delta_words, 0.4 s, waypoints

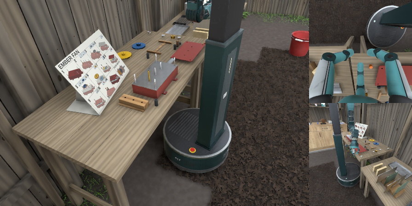R 433 647 1508, 0 100 0, -86 0 -51, 40, tips 0 -29 153, 25 14 152, -24 14 153. Base. Camera 1543, -4 64 77, 100 6 0

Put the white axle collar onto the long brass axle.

R right 0 tipaway 0 open 1i500500500m500500500 B520501584
